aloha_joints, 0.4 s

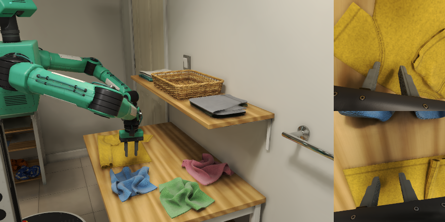R joints 75 40 -107 101 76 -68 -24, 520 -187 53, -7 0 -100, -100 1 7, 36. L joints 76 27 -106 85 83 -69 -30, 591 130 49, -7 0 -100, -100 0 7, 36. Torso joints 691. Base. Camera 257 -1474 679, 32 90 -30, 94 -34 -2
[1.333, 0.479, -1.858, 1.479, 1.444, -1.197, -0.525, 0.33, 1.312, 0.689, -1.866, 1.761, 1.326, -1.193, -0.416, 0.33, 0.691, 0.000, 0.000, 0.000]

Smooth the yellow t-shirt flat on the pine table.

[1.342, 0.489, -1.860, 1.502, 1.382, -1.163, -0.490, 0.33, 1.320, 0.689, -1.866, 1.770, 1.260, -1.178, -0.382, 0.33, 0.691, 0.000, 0.000, 0.000]
